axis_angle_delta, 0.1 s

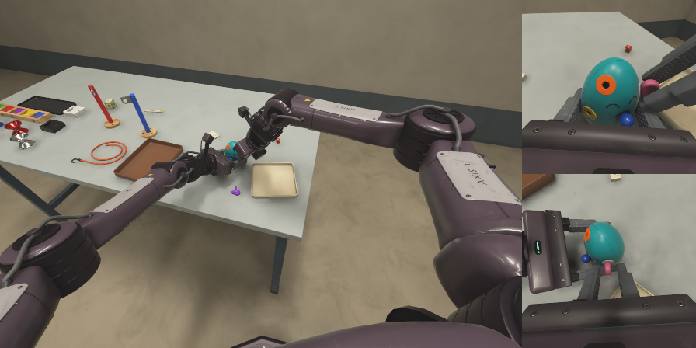R 681 -137 871, 49 22 -85, 41 -91 0, 26. L 728 -116 831, 49 -77 -41, -85 -53 -1, 70. Camera 133 -25 1384, 64 -20 -74, -30 -95 0

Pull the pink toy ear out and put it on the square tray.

right position: -0.1 0.0 -0.1; rotation: -0.65 0.57 0.50 0.3; gripper: 0.2
left position: 0.1 0.0 0.1; rotation: -0.15 0.71 0.69 0.2; gripper: 5.7
